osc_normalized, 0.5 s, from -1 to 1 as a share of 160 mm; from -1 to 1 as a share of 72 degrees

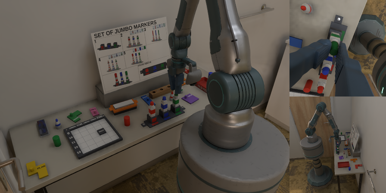R 379 -179 131, -3 0 -100, -98 21 3, 14. Base. Camera -233 610 784, 60 -56 -57, -70 -72 -2

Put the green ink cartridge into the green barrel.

[0.003, 0.002, -0.066, 0.000, 0.000, 0.000, 0.77, 0.000, 0.000, 0.000]
